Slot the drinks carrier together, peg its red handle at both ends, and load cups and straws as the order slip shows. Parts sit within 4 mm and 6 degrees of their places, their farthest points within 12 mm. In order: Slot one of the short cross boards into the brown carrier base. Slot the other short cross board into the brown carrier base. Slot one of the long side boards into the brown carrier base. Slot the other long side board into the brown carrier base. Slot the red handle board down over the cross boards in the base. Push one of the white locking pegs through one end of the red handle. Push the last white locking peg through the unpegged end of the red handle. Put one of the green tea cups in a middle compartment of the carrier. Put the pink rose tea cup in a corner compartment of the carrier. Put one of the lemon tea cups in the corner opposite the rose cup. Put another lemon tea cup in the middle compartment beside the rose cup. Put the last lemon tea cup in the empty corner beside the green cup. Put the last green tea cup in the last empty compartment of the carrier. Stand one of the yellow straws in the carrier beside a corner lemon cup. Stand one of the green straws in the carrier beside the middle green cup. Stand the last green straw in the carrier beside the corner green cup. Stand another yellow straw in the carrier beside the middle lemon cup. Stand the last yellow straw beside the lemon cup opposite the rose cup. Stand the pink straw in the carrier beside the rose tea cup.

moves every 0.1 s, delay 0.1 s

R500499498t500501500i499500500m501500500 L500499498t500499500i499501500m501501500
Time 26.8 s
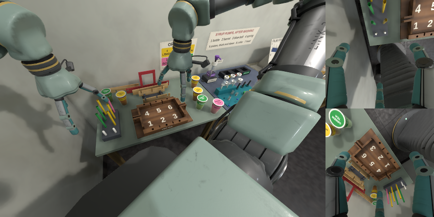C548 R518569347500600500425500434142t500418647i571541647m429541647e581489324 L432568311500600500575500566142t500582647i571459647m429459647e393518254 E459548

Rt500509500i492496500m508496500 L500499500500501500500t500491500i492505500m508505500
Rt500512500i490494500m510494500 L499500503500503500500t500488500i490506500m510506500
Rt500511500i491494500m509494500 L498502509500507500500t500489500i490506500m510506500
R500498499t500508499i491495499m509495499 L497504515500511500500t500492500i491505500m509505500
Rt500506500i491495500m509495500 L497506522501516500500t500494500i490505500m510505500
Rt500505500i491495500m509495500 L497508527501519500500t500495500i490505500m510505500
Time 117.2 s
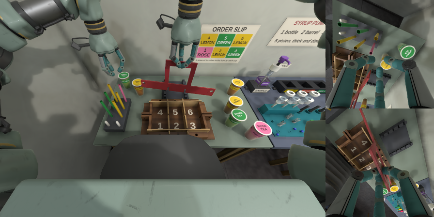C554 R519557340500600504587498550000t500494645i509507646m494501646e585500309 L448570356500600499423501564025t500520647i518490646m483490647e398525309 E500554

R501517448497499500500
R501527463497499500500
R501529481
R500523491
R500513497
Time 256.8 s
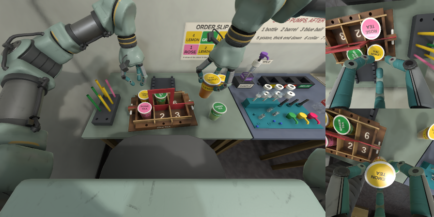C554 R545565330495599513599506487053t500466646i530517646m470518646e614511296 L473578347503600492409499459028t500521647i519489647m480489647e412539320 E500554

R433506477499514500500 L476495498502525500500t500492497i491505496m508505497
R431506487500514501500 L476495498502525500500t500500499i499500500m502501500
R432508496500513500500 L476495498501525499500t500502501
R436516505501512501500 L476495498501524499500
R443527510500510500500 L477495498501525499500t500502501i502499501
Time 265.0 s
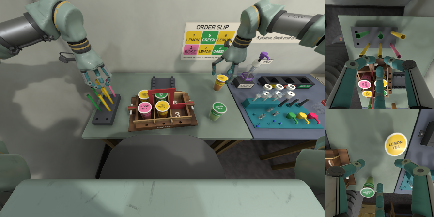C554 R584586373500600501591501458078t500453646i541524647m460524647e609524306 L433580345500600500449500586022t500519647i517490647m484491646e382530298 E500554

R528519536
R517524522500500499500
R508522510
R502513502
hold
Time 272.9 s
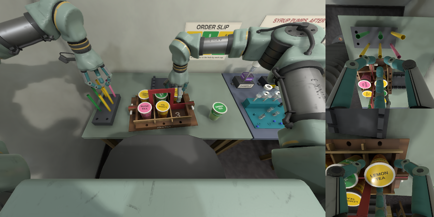C554 R520602351501600500591499458075t500454646i539523647m461523646e582531321 L433580345500600500449500586022t500519647i517490647m484491646e383530298 E500554

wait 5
R501498499
R501493499
R501485499t500499500i501501500m498501500
R501474499
R502466498
R508460495
R516459491501500500500
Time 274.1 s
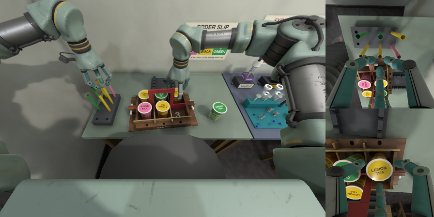C554 R520594351501600500591499458077t500454646i540523646m459523646e583524320 L433580345500600500449500586022t500519647i517490647m484491646e383530298 E500554

R532469484502500501500
R547482477504500501500
R559494472504500501500
R563499470505500501500
R564500470504500501500
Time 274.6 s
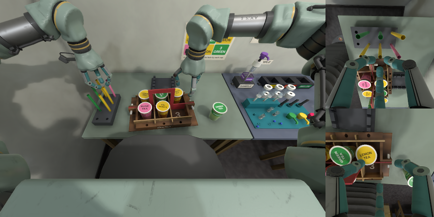C554 R534585345500600504591501458077t500454646i540523646m459523646e597519312 L434580345500600500449500586022t500519647i517490647m484491646e383530298 E500554

R563501469505500501500
R563501469504500500500
R561504470505500500500
R552512474
R541521480503500500500
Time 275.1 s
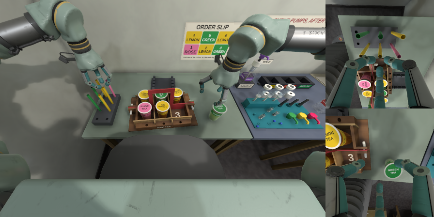C554 R560586333499599511591505459077t500454646i540523646m459524646e623522293 L433580346500600500449500586022t500519647i517490647m484491646e382530298 E500554

R524525487
R512522494501500500500
R503513498
hold
hold
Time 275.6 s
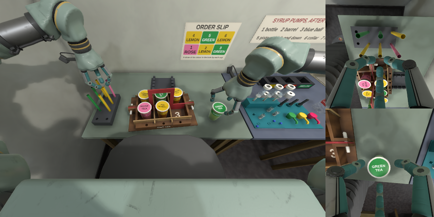C554 R571595328499599514591507459077t500454646i540523646m459524646e632530283 L433580346500600500449500586022t500519647i517490647m484491646e382530298 E500554

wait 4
R499498499
hold
hold
R498503498
R498509498
R498518498
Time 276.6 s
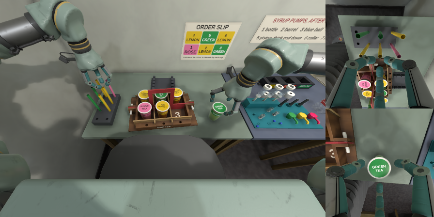C554 R571595328499599514591507459077t500454646i540523646m459524646e632529284 L433580346500600500449500586022t500519647i517490647m484491646e382530298 E500554

R499524498t500504500i497498500m504498500
R500522498t500512500i490494500m510494500
R500517498i490494500m510494500
R500508499t500511500i490494500m510494500
Rt500501500i498499499m502499500
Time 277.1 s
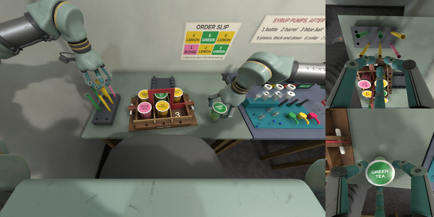C554 R570604327499599514591507459059t500463646i532519647m467519646e631534285 L433580346500600500449500586022t500519647i517490647m484491646e382530298 E500554

R500500499t500503499i494496498m506497498
Rt500508497i488493495m511494496
Ri487493496
Rt500512497i484492495m514492496
hold
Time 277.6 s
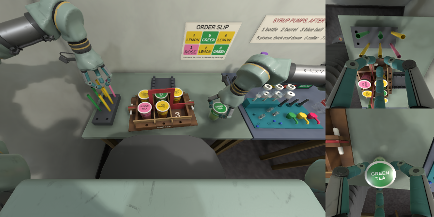C554 R570604327499599514591507459054t500466645i531517646m470517645e631534285 L433580346500600500449500586022t500519647i517490647m484491646e382530298 E500554

R500498499i485492496m514493496
R500493499
R499485499
R495471497
R488460493e494477502
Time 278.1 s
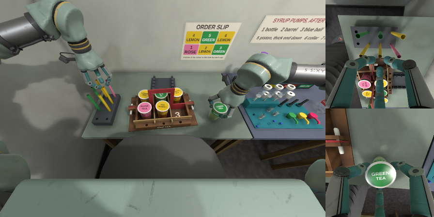C554 R570603327499599514591507459053t500467645i530518646m470517646e631534285 L433580346500600500449500586022t500519647i517490647m484491646e382530298 E500554

R474459486e486474511
R459464480e477474522
R446472478e466476534
R439475481e457477541
R436476490e449477544
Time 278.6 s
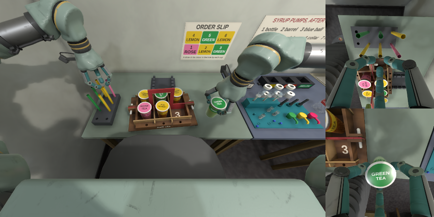C554 R559589322499599514591507459053t500467645i530518646m470517646e625524290 L433580346500600500449500586022t500519647i517490647m484491646e382530298 E500554

R436477500e445478542
R438480513i485490495m515493496
R443486522
R452504525
R463524523
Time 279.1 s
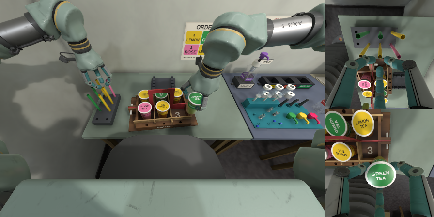C554 R531580324499599514591506459053t500467645i530518646m470517646e599515310 L433580346500600500449500586022t500519647i517490647m484491646e383530298 E500554

R477541515
R488547508
R497541502
R500529499
R501515499
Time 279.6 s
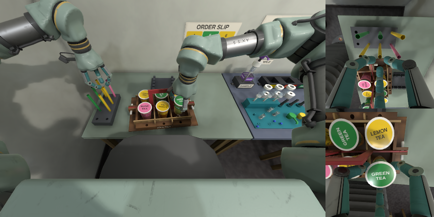C554 R522597330499599513591506459053t500467645i531518646m470518646e592526317 L433580345500600500449500586022t500519647i517490647m484491646e383530298 E500554

hold
hold
hold
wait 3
R502498498
Ri484491495m515493495
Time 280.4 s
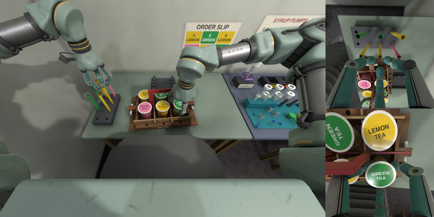C554 R522600330499599514591507459053t500467645i531518646m470518646e592527317 L433580345500600500449500586022t500519647i517490647m484491646e383530298 E500554

hold
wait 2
R500499500499500499500t500507498i488493496m512495496 L497503499
R499501500499500498500t500505499i490495497m510496497 L495509500
R498503500498500497500t500504500i491496498m509497498 L494522500
R498505500498500497500t500503500i492496498m508498498 L496533500
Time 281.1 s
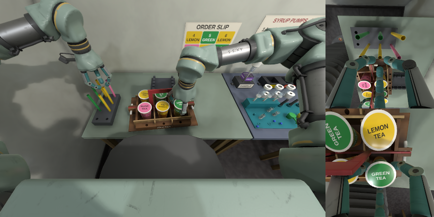C554 R522600330500599513591505459054t500467646i531518646m470518646e590527318 L432582346500600500449500586022t500519647i517490647m484491646e382532297 E500554

R499505500498500497500i493497498m507498498 L498543499501500500500
R500505500t500502500i495497499m505498499 L500548499
Rt500501500i498499500m502499500 L500548498
Rt500499500i501500500m499500500 L501543498t500496500i496502500m503501500
Rt500498500i502501500m498501500 L501532499t500495500i496503500m504502500
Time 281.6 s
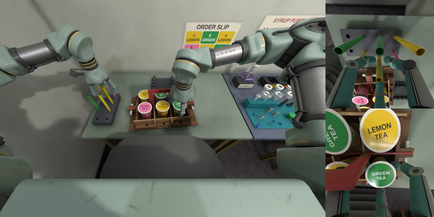C554 R522602330503599511591501459055t500466647i532519647m470518647e588528319 L432598346500600500449500586022t500519647i517490647m484491646e380541297 E500554

Rt500496500i502502500m497501500 L501522499t500495500i495503500
Rt500495500i503502500m496502500 Lt500495500i495503500m504502500
Rt500491500i507504500m493504500 L501504499t500498499i498501499m502501499
Rt500492500i506503500 Lt500496498i495503497m505503498
Rm495503500 Lt500499500i498501499m501501500
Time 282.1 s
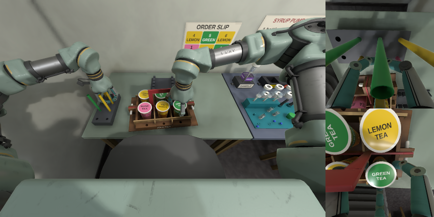C554 R522602330503599511591501459065t500460647i535521647m465520647e588528319 L432608346500600501449500586010t500513646i511494647m488493646e380546297 E500554

Lt500496499i495503498m504502498
R501497499 Lt500497499
R501492499m499500500 Lm504502498
R501484499t500499500i501500500m499500500 L501497499
R501473499 L501492499
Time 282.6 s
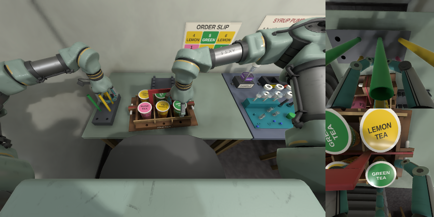C554 R522601330503599511591501459075t500454647i539523647m460523647e588527318 L432608346500600501449500586007t500512646i510494646m490494646e380546297 E500554

R501463499t500499500 L501484499
R505451500t500499500 L501475499
R511444500 L501466499
R525442502499500501500 L502456500500501500500
R540448503498500501500 L505446503
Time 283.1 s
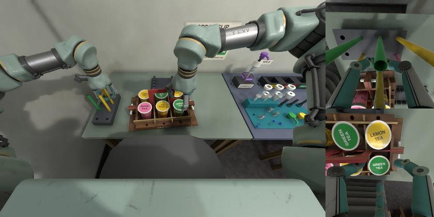C554 R523587330503599511591502459077t500453647i540523647m460523647e590517315 L432602346500600501449500586007t500512646i510494646m490494646e380543297 E500554

R555462505497500501500 L514442510500502500500
R565476505496500501500 L524445519500504500500
R570489506496500501500 L537461529499506500500
R572495507496500501500 L547478536499508500500
R572498507496500501500 L557493536500508500500
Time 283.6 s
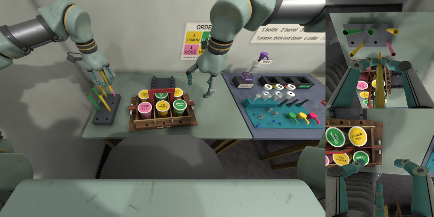C554 R547571333501600506591501459077t500453647i540523647m460523647e613512298 L440580353501600500454500589007t500512646i509495646m490494646e392529306 E500554

R572498507496500500500 L563499532501509500500
R568498505497500500500 L567502524501509500500
R562497504497500500500 L569502517501510500500
R547498503 L570503511500510500500
R532498502 L570503506500510500500
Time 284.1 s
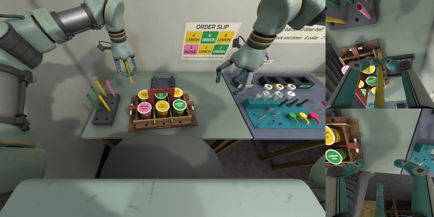C554 R573571335500600501591501459077t500453647i540523647m460523647e625515286 L463580364500600500465500594007t500512646i509495646m490494646e411528317 E500554

R516498501 L570503503500510500500
R506498500 L570502501501510500500
L570502499501510499500
L570503498501509499500e567508508
R499498499500500500500 L568511498500509499500
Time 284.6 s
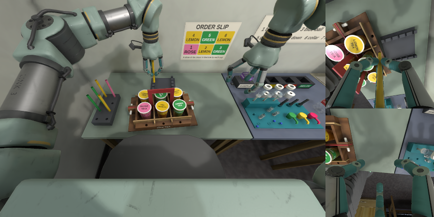C554 R582571336500600500591500459077t500453647i540523647m460523647e628516282 L493581366500600500479500598007t500512646i509495646m490494646e437528324 E500554

L563520498500508500500
L548534499500507500500
L531542499
L513540499501502499500
L504530499
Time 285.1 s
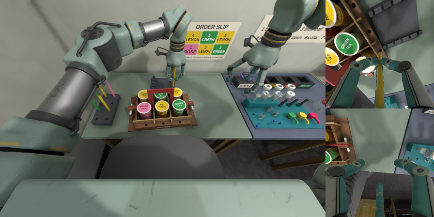C554 R582571336500600500591500459077t500453647i540523647m460523647e627516283 L518593366499600499490501600007t500512646i509495646m490494646e460538326 E500554

L499516498
L499506498
hold
hold
hold
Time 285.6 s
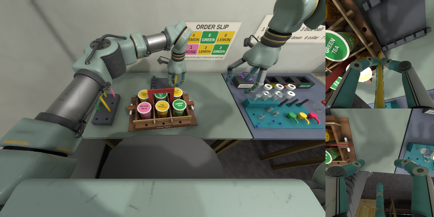C554 R582571336500600500591500459077t500453647i540523647m460523647e627516282 L519599366500600500490500600007t500512646i509495646m490494646e460541326 E500554

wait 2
R498499499 L498499498
R497499499 L497499498
hold
R497498499 L497498499
hold
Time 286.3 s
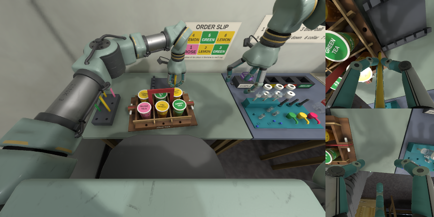C554 R581571336500600500591500459077t500453647i540523647m460523647e627516283 L518600366500600500490500600007t500512646i509495646m490494646e459541326 E500554

hold
hold
L499500498
L499502498
L499503498
L499503498
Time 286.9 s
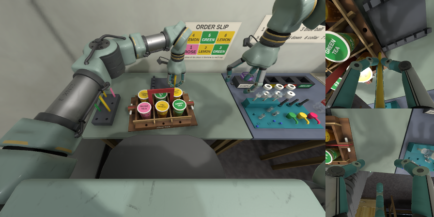C554 R581571336500600500591500459077t500453647i540523647m460523647e627516283 L518600366500600500490500600007t500512646i509495646m490494646e459541326 E500554

L499502499
L498501500
L498500499
L498499497t500497499m502503499
L499499496
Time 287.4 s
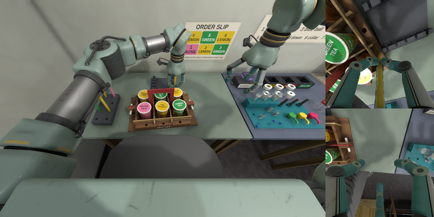C554 R581571336500600500591500459077t500453647i540523647m460523647e627516283 L518601366500600500490500600007t500512646i509495646m490494646e459542326 E500554

L500499496
L501499499
L501499501m504501498
L500500501
L498501499
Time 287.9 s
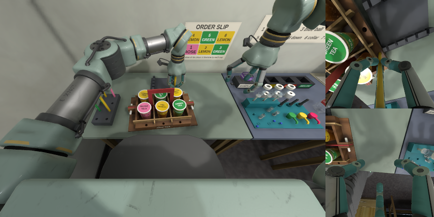C554 R581571336500600500591500459077t500453647i540523647m460523647e627516283 L518601366500600500490500600007t500511646i509495646m489494646e459542326 E500554

hold
hold
hold
hold
L499504499
L499509499
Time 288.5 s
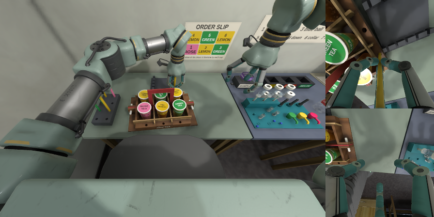C554 R581571336500600500591500459077t500453647i540523647m460523647e627516283 L518602366500600500490500600007t500511646i509495646m490494646e459542326 E500554

L499512498
L499511498i498501499m502501499
Lt500499500i499500500m501500500
Lt500501500i501500500m499500500
L499499499t500503500i502499500m498499500
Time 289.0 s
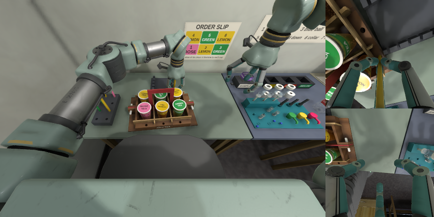C554 R581571336500600500591500459077t500453647i540523647m460523647e627516283 L518606366500600500490500600008t500512646i510494646m489494646e459545326 E500554

Lt500504500i503499500m497498500
Lt500505500i504498500m496498500
Lt500505500i505497500m496498500
Lm497498500
Li503498500
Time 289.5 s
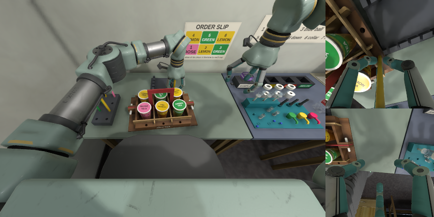C554 R581571336500600500591500459077t500453647i540523647m460523647e627516283 L518606366500600500490500600018t500518646i514492646m485492646e459545326 E500554

Lt500501500
hold
hold
hold
hold
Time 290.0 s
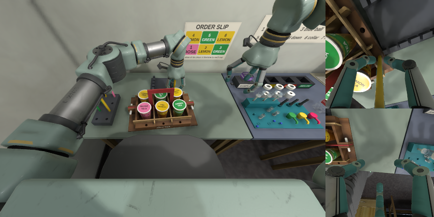C554 R581571336500600500591500459077t500453647i540523647m460523647e627516283 L518606366500600500490500600022t500519646i516490646m484491646e459545326 E500554

L499497499
L499492499
L499484499
L499469499
L499455498
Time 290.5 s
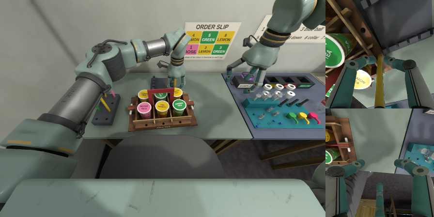C554 R581571336500600500591500459077t500453647i540523647m460523647e627516283 L518602366500600500490500600022t500519646i516490646m484491646e459542326 E500554

L499443498
L498438498
L495437498
L489441496500499500500
L473455493500497500500
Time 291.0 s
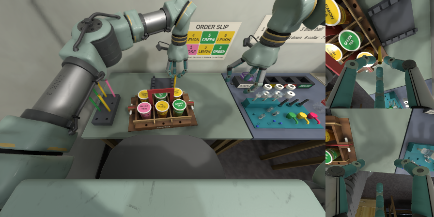C554 R581571336500600500591500459077t500453647i540523647m460523647e627516283 L517578366500600500490500600022t500519646i516490646m484491646e460526324 E500554

L455471490500494500500e457485500
L440486487500492500500e438496501
L432494486500492500500e433502500
L430498485499492500500
L429499484499492500500
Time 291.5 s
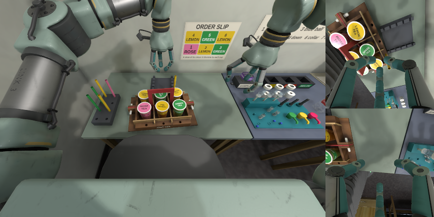C554 R581571336500600500591500459077t500453647i540523647m460523647e627516283 L495571361500600501481499598022t500519646i516490646m484491646e436522323 E500554

R500499498 L430499484499491500500
L430499484500491500500
L430499485500491500500
L429499485500491501500
L429499485499491501500
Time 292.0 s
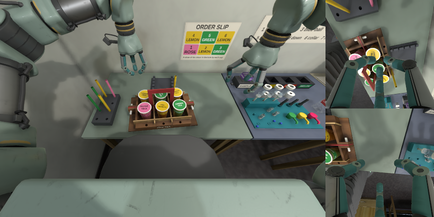C554 R581571336500600500591500459077t500453647i540523647m460523647e628516283 L466571355501600501468500595022t500519646i516490646m484491646e408523315 E500554

L429499485499492500500
L430500485500492500500
L430500485500492500500
L430499485500491501500
L432501485500491500500
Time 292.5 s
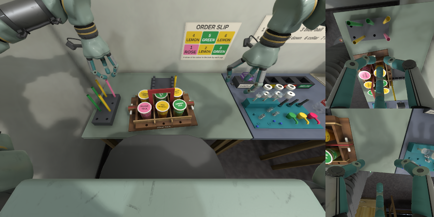C554 R581571336500600500591500459077t500453647i540523647m460523647e628516283 L436571350500600500457500590022t500519646i516490646m484491646e387525301 E500554

L441509487500492500500
L454519489500494500500
L471524493
L486522496
L496514499
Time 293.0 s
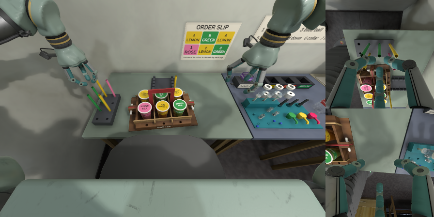C554 R581571336500600500591500459077t500453647i540523647m460523647e628516283 L418577346501600500449500586022t500519646i516490646m484491646e377529291 E500554

L500506499
hold
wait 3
L501499499
L502499499
hold
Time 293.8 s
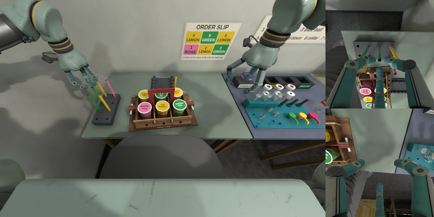C554 R581571336500600500591500459077t500453647i540523647m460523647e628516283 L418580346500600500449500586022t500519646i516490646m484491646e376531290 E500554

hold
hold
L500504499
L500511500
L500524500
L500534499
